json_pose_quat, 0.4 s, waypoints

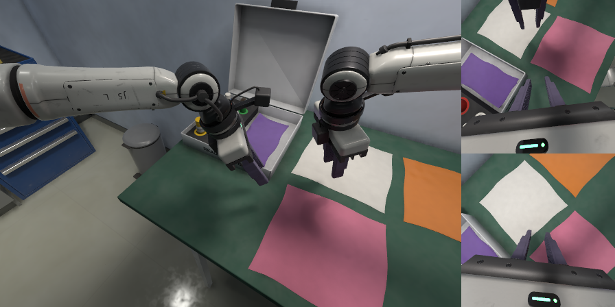R 454 -288 101, 9 -33 -94, -100 -3 -9, 36. L 448 -103 102, 1 -47 -88, -100 -3 0, 36. Base. Head -5 46. Camera 150 -7 482, 69 -6 -72, -9 -100 0
{"right": {"position": [0.454, -0.288, 0.101], "rotation": [0.085, 0.702, -0.690, 0.150], "gripper": 0.036}, "left": {"position": [0.448, -0.103, 0.102], "rotation": [0.170, 0.695, -0.676, 0.176], "gripper": 0.036}, "base": [0.000, 0.000, 0.000], "head": [-0.089, 0.802]}

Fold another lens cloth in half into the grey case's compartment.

{"right": {"position": [0.349, -0.301, 0.082], "rotation": [0.123, 0.587, -0.792, 0.116], "gripper": 0.045}, "left": {"position": [0.403, -0.128, 0.084], "rotation": [0.204, 0.580, -0.775, 0.148], "gripper": 0.045}, "head": [-0.087, 0.802]}
